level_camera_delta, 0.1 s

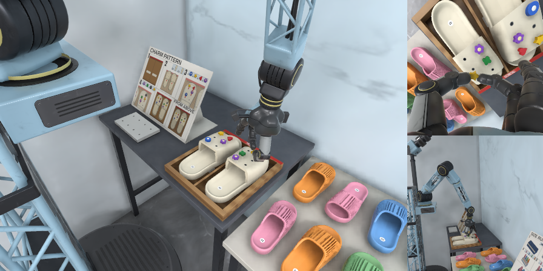R 166 504 579, -9 99 4, -8 -5 100, 14, tips 0 -21 158, 30 100 173, 0 16 160, -30 105 172. Camera 1399, 1 61 80, 100 -1 0

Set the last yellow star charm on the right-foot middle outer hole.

R499504500500500500486t500503498i500500500m500494497r500506496
